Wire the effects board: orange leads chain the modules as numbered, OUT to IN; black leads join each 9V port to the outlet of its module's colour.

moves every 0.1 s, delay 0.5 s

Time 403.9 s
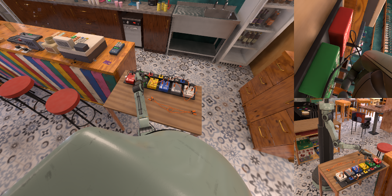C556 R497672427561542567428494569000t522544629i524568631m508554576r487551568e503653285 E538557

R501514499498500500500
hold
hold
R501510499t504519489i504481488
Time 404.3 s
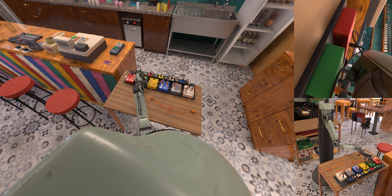C556 R497674428561541568428493569000t521545628i524568631m508554576r487551567e503653286 E538557

R501507499t501507497i501493497
R500504500t500499500i500499500
R500501500i500501500
R501500500t501499500
Rt501499500i500501500
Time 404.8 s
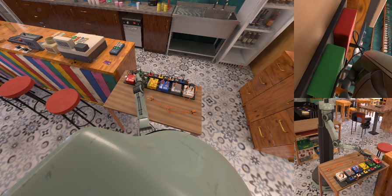C556 R497674428561541568428493569000t520545628i524568631m508554576r487551567e503653286 E538557

Rt501497500i500503500
Rt501492500i499507499m500499504r500499503
Rt501490500i498511499m500499508r500498507
Rt501493500i499508499m500498509r500498509
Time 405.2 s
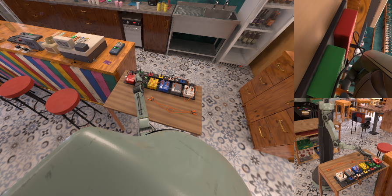C556 R497674427561542567428494569000t519543629i524569632m508554576r487551567e503653285 E538557

R500499500t501497500i500503500m500500507r500498507
Rm500500505r500499505
Ri500499500m500501504r500500503
hold
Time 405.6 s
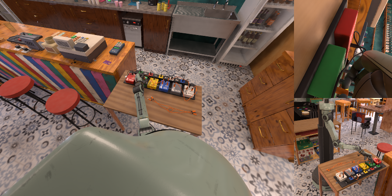C557 R497674427561542567428494569007t521538628i524575631m508553578r487550569e503653285 E538557

R499499499t500501500i500499500
R497497498t501506498i501494498m500500498r500500499
R494492495499500501500t500501500i500498500m499500500r500500501
R491485493497501503500t501506498i501494498m500500498r500500498
